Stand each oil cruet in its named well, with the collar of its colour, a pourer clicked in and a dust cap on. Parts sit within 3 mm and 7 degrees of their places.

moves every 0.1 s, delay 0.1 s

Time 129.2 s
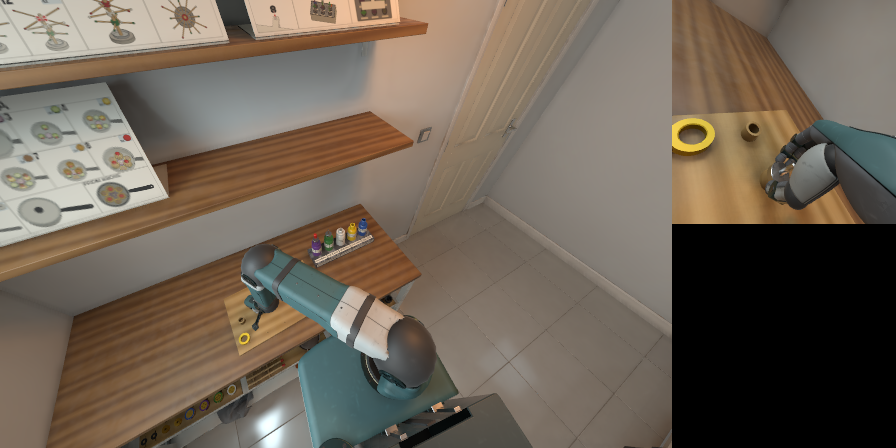C549 R412753341500600500414500551025t515527624i521567625m504567625e457615318

hold
Rt501514496
R500496500
R500488500
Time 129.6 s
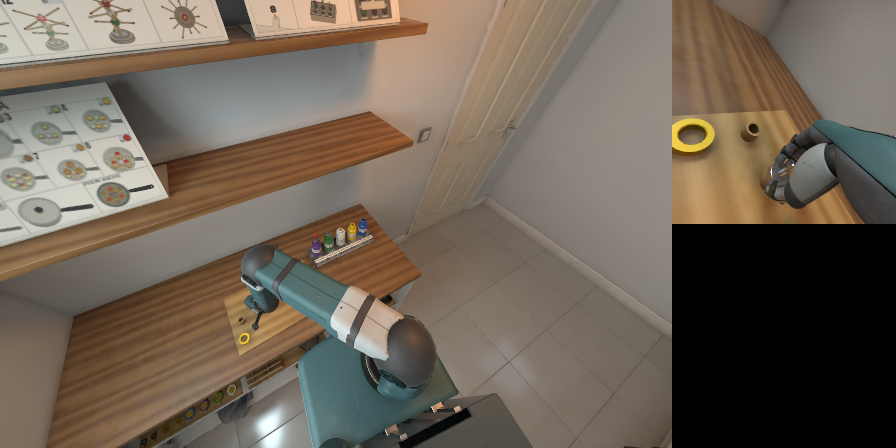C549 R412753341500600500414500551025t515527624i521567625m504567625e457615318

R504478503500501500500
R511469508500503500500
R522467516500506500500
R533473525500508500500
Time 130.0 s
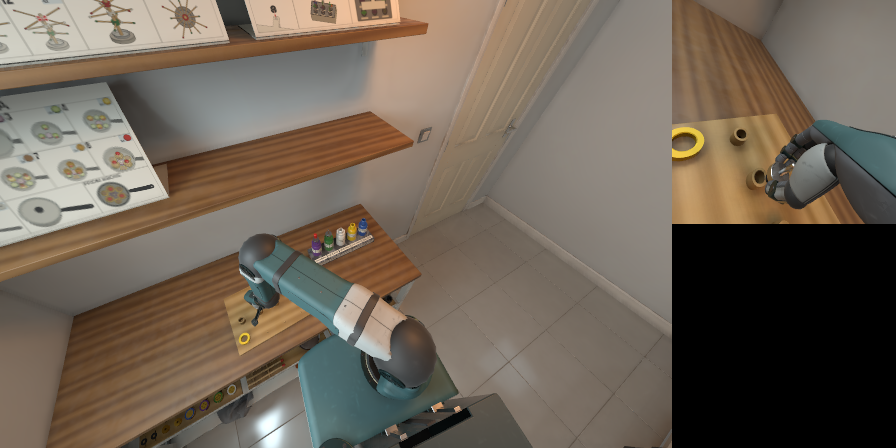C549 R415742343500600500416500554025t515527624i521567625m504567625e459606319

R540481531500510500500
R544486534500512500500
R545489535500512500500
R546489535500512499500
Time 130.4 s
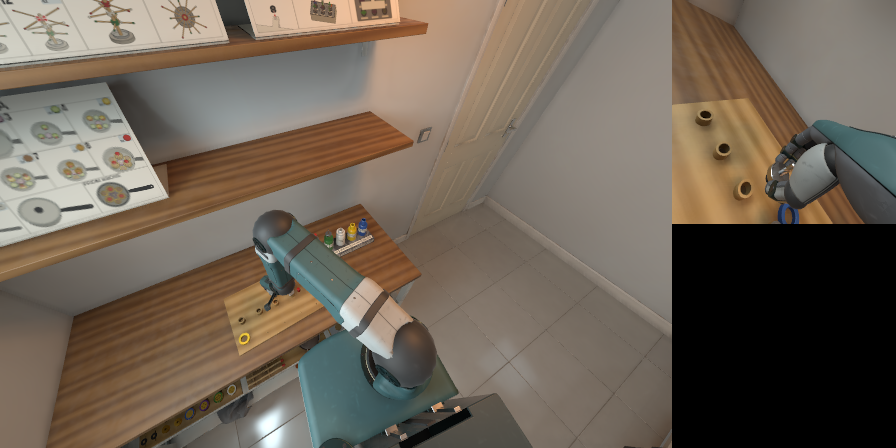C549 R432734356499600500425499566025t515527624i521567625m504567625e467596327

R546489535500513499500
R546489536500513500500
R547490535500513500500
R547489535500513499500
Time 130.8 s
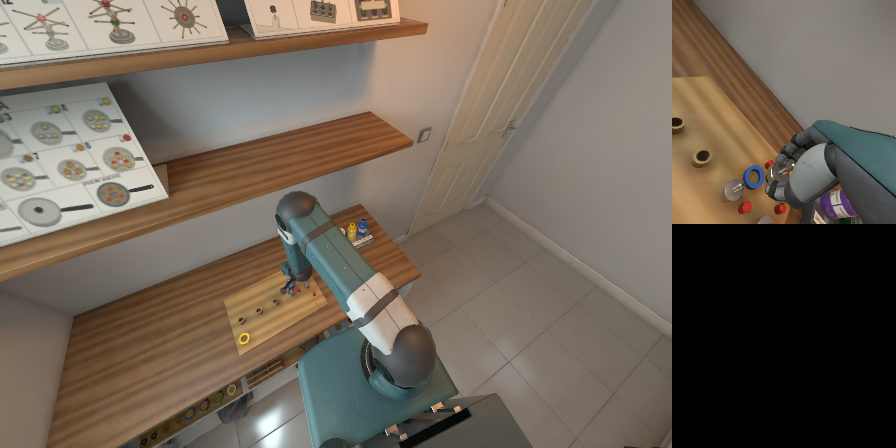C549 R450730370499600500439499579025t515527624i521567625m504567625e479591337

R547489535500512499500t500514496
R546489535500512500500
R546489535500513500500
R547489535500512500500
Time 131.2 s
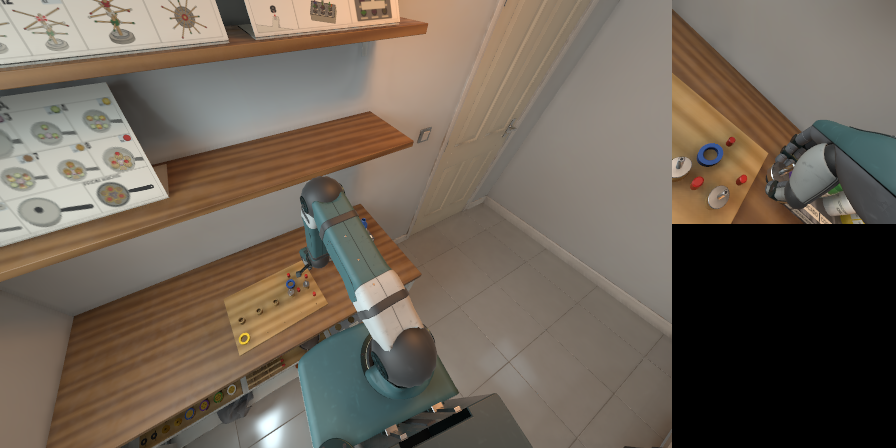C549 R469725384499600500455500589025t515527624i521567625m504567625e492586344

R546489536501512499500
R544489537500511500500
R542489540500511499500
R538489544500510500500
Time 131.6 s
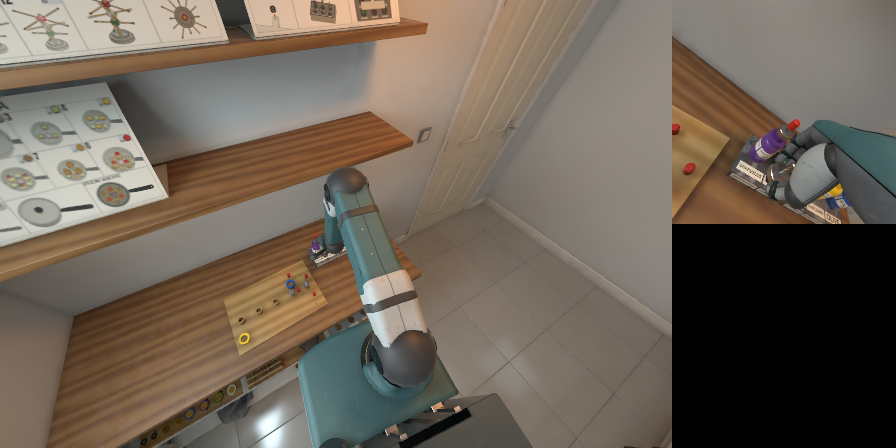C549 R488720399499600500471500596025t515527624i521567625m504567625e506583349

R533489547500508500500
R527489549501507499500
R523491550501505500500
R519493550500505500500
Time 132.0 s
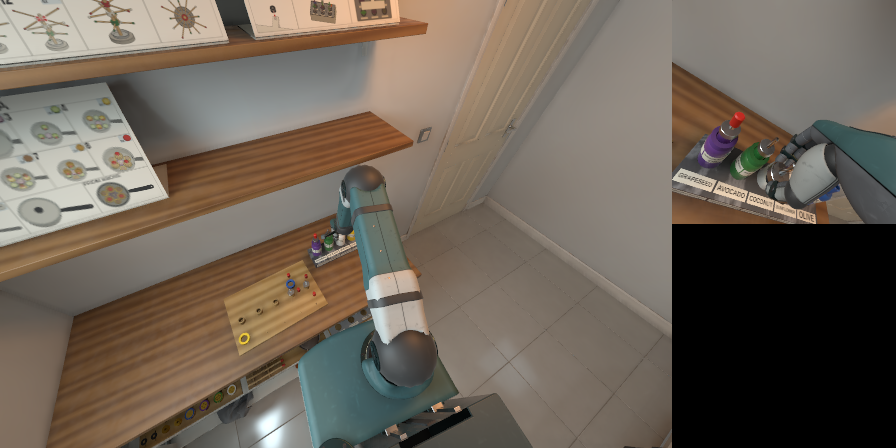C549 R500716420500600500482500598025t515527624i521567625m504567625e515584352

R515497541500504500500
R510503526
R505505512
R502503505
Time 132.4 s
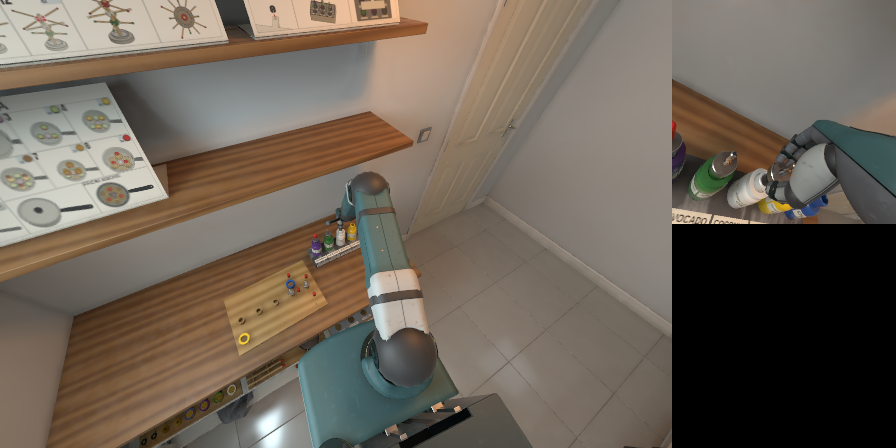C549 R505716434500600499487501599025t515527624i521567625m504567625e519591355

R501502502501500500500
hold
hold
hold
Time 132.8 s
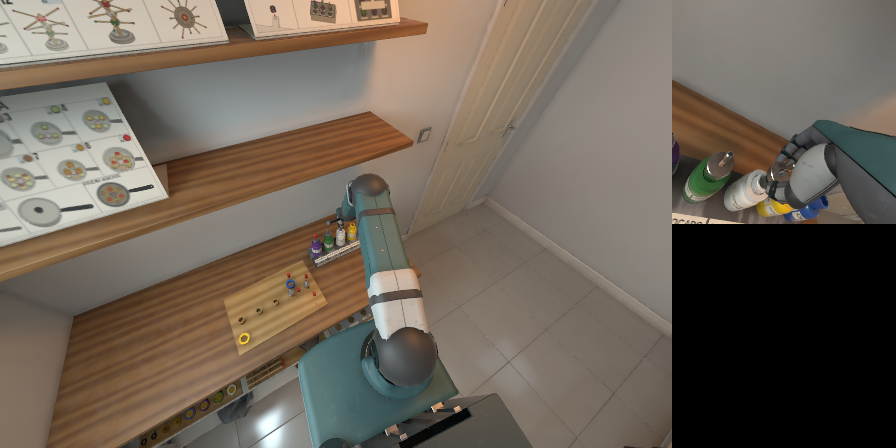C549 R506717435500600500487500599025t515527624i521567625m504567625e520593356

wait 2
R500502499
R500505498
R499507499
R499508500
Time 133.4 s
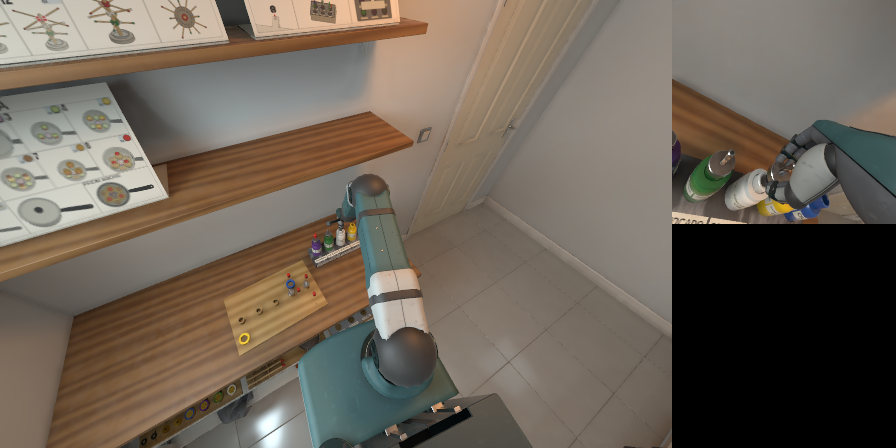C549 R506717435500600500487500599025t515527624i521567625m504567625e520593356

R500510500
R500511499
R500509500
R500507500
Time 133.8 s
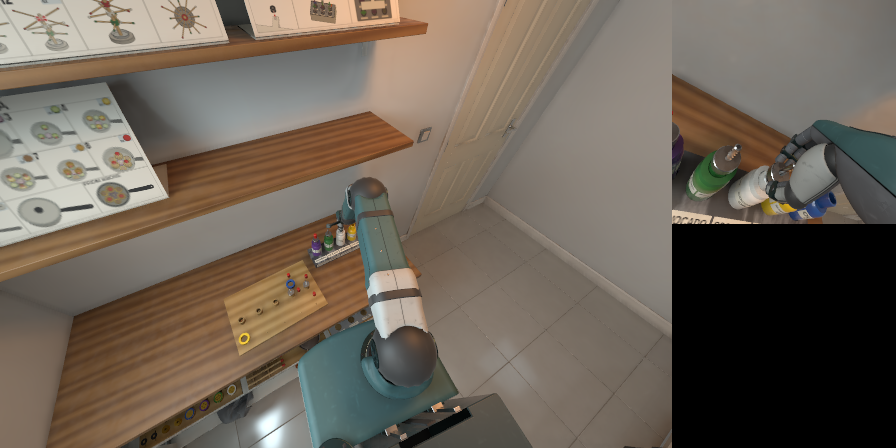C549 R505722435500600500487500599025t515527624i521567625m504567625e520597357

R500505500
hold
hold
R500503500t500516496i500488497m501494498
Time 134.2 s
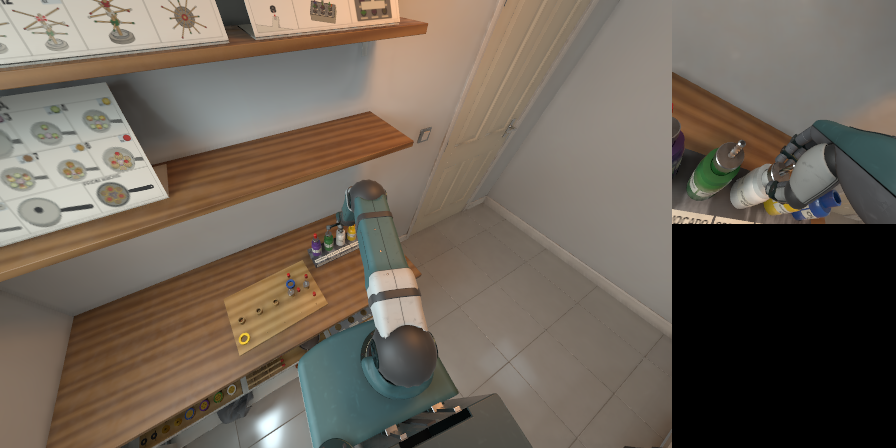C549 R505724435500600500487500599025t515527624i521567625m504567625e520599357

R500505500t501522493i500484495m501492497
R501507499t501523492
R500509499t502525492i499483495m500490497
R500510499
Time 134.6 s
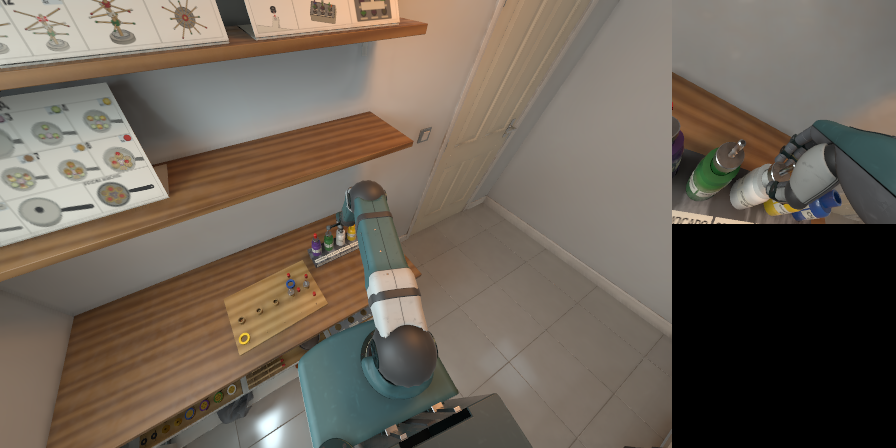C549 R505724436500600501487499599024t514527624i522566625m504567625e520599358

R500511499
hold
R500509499
R500505499t504526491i498485495
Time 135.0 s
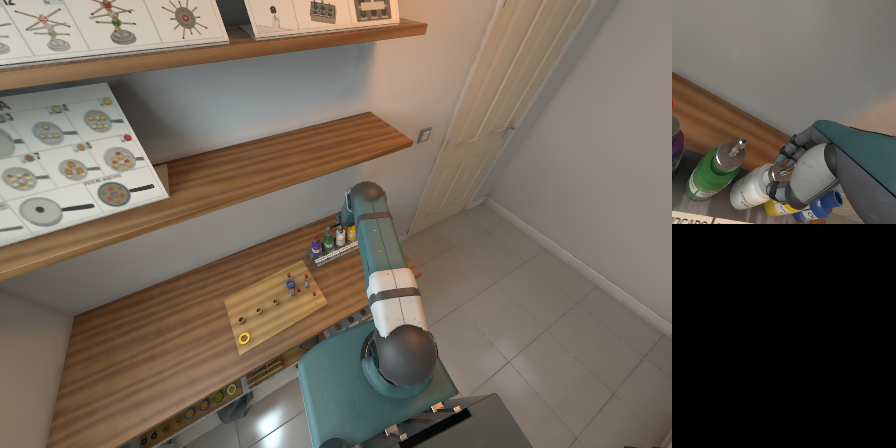C549 R505725436500600501487499599024t514527624i522565625m504566625e519600358

R501501499
R501501499
R500501499
R500501499
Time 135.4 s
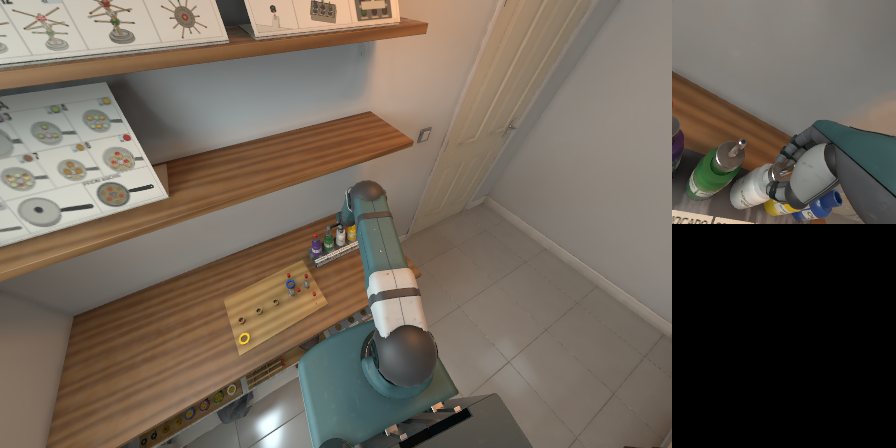C549 R506724435500600501487499599024t514527624i521566625m504566625e520599357

hold
Rt502519494i500488496m501493498
Rt501507498i500496499m500498499
R500500499t500499500i500501500m500501500
Rt500497500i499503500m500503500
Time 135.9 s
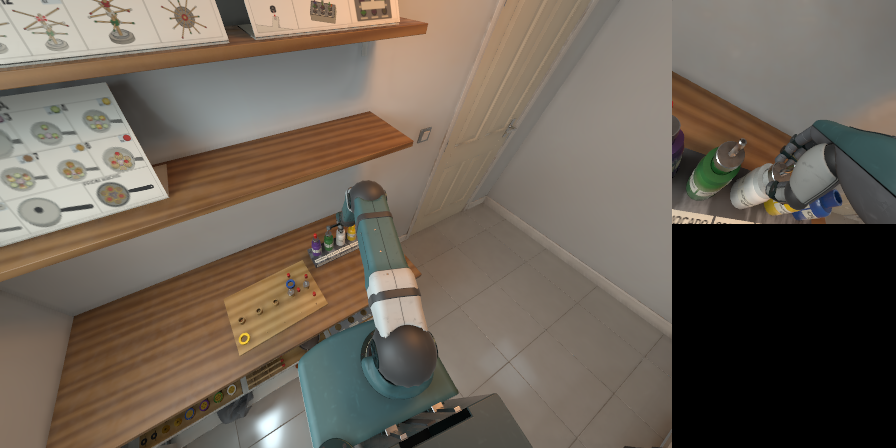C549 R505724435500600501487499599025t515527624i521567625m504567625e520599357

R500500500t500495500i499505500m500505500
Rt500494500i500506500m500506500
Rt501496500
R500498500t501495500i500505500m500505500
